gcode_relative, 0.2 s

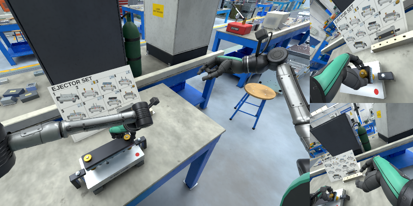R 518 -331 364, 6 84 -54, 100 -8 0, 16, tips 15 25 124, 15 68 125, 6 44 74, -10 40 66, -22 39 60. L 472 -6 145, 0 -1 -100, -72 -69 0, 37, tips 15 -21 125, 24 -72 125, 6 -72 125, -10 -40 66, -21 -39 59. Base. Head -15 39. Camera 94 -24 636, 73 -20 -65, -26 -97 0

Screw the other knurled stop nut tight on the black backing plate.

T1 G91 G1 X0.0 Y0.0 Z0.0 A0.0 B0.0 C0.0 S15.4
T2 G91 G1 X-0.6 Y-0.1 Z-0.4 A-0.1 B0.3 C0.5 S36.4
M100 (base) 0.1 -0.3 0.0
